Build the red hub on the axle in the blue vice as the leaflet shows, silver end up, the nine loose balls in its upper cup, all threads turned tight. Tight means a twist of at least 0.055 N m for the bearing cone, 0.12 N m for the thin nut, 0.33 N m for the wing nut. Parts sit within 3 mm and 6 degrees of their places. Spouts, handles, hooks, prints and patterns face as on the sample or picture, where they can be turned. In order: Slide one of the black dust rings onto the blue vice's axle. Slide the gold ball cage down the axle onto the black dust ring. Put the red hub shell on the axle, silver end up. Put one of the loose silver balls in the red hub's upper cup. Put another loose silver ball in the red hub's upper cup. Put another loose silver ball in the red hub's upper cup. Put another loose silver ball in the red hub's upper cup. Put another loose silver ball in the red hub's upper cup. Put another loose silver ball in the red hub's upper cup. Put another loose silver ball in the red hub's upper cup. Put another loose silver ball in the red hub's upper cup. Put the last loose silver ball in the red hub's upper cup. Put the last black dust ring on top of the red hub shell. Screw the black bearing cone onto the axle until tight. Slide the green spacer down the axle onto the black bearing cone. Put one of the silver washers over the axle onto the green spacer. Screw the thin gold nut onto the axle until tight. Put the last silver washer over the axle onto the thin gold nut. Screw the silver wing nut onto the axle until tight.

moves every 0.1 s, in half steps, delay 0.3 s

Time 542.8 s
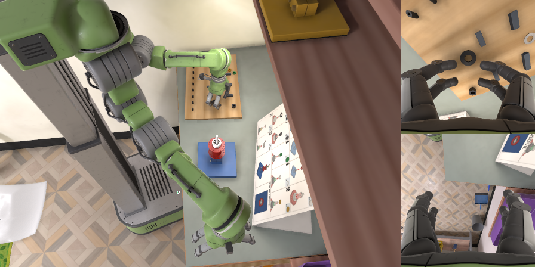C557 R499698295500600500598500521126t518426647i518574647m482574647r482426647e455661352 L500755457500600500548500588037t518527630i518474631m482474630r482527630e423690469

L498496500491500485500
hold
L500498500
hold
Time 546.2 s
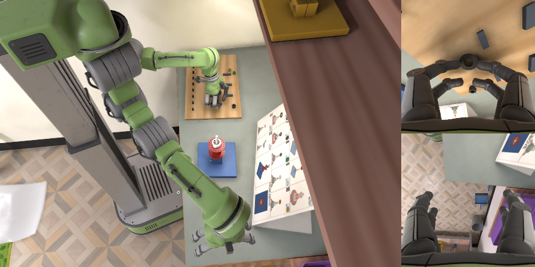C557 R499698295500600500598500521126t518426647i518574647m482574647r482426647e455661352 L500758457518598490548500588026t518521631i518480631m482484629r482516629e412694471

L498480494
L499458486
L498430466
L500408446
L501398428502500502500
L502400418
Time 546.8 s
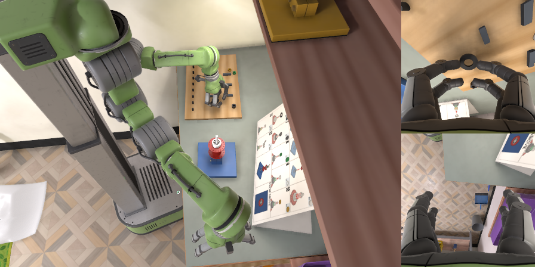C557 R499698295500600500598500521126t518426647i518574647m482574647r482426647e455661352 L500754456518598490548500588026t518521631i518480631m482485629r482516629e412693471

L503408406
L504420396
L504432388500500502500
L503442382
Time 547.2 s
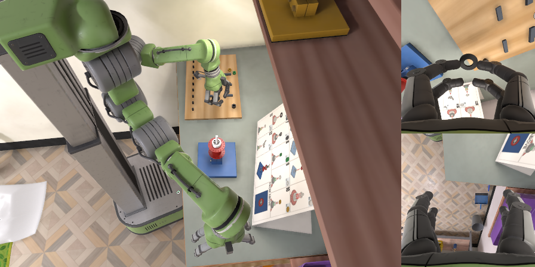C557 R499698295500600500598500521126t518426647i518574647m482574647r482426647e455661352 L501734441518598491548499588026t518521631i518480631m482485629r482516629e416688467

L503452378500502502500
L503460376
L503470376498500502500
L503478382
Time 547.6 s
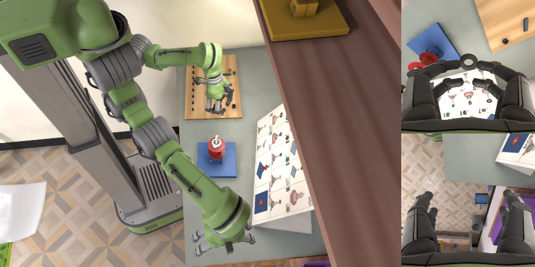C557 R499698295500600500598500521126t518426647i518574647m482574647r482426647e455661352 L502719418517598492548499588026t518521631i518480631m482485629r482516629e425679457

L501488406
L499494436
L498498470
hold
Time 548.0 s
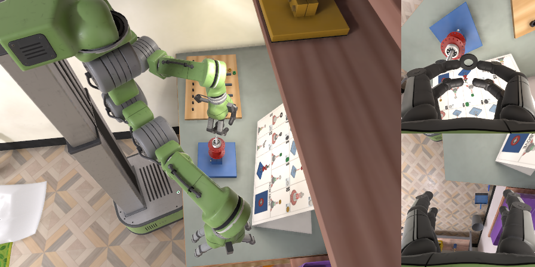C557 R499698295500600500598500521126t518426647i518574647m482574647r482426647e455661353 L504712391516598492548500588026t518521631i518480631m482485629r482516629e434669442

L498500504
hold
L496500502
L485508507
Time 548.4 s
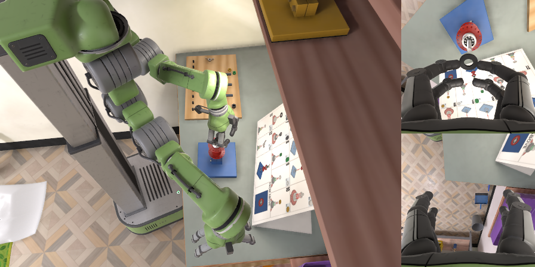C557 R499698295500600500598500521126t518426647i518574647m482574647r482426647e455661353 L504712382516598491548500588026t518521631i518480631m482485629r482516629e436667437

L475514514
L479518513
L489522507
L496538504
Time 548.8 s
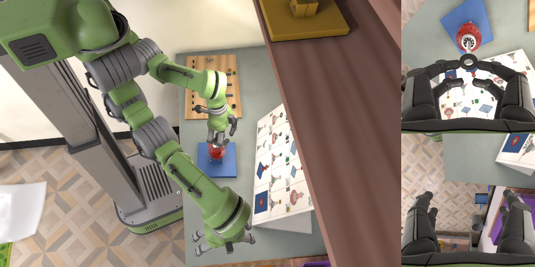C557 R499698295500600500598500521126t518426647i518574647m482574647r482426647e455661353 L503712383516598491548500588026t518521631i518480631m482485629r482516629e435668438

Re502498498 L498552502e500526500
L500546500
L498530500t500498499i500503499
L498514502t500499500i500501500
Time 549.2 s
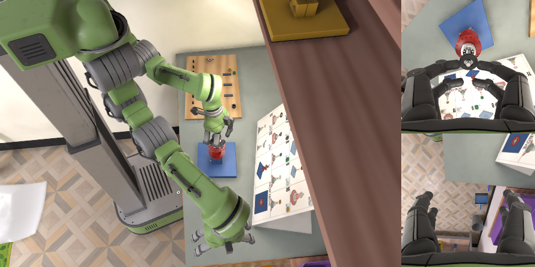C557 R499698295500600500598500521126t518426647i518574647m482574647r482426647e455661353 L500718385516598491548500588026t518521631i518480631m482485629r482516629e433671440

Lt500501500i500499500m500499500
L496498502t500502500m500498500r500502500
Lt500503500i500497500m500497500r500503500
Lt500505500i500495500m500493501r500507501
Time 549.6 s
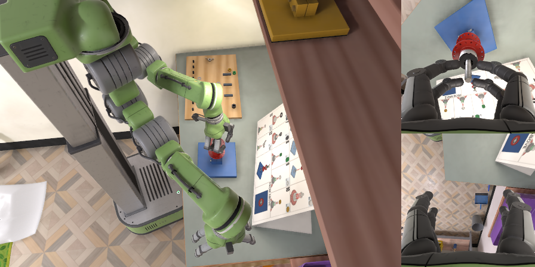C557 R499698295499600500598500521126t518426647i518574647m482574647r482426647e455661353 L501726384516598491548500588026t518521631i518479631m482485629r482516629e432675440

Li500495500m500491501r500508501
Lr500507501
hold
hold
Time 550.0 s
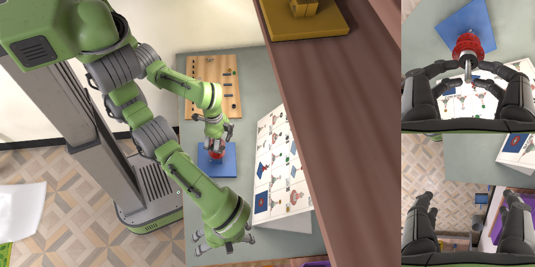C557 R499698295500600500598500521126t518426647i518574647m482574647r482426647e455661353 L500726384516598491548500588031t518524631i518477631m482482629r482519629e432675440

hold
hold
hold
hold
L498474502
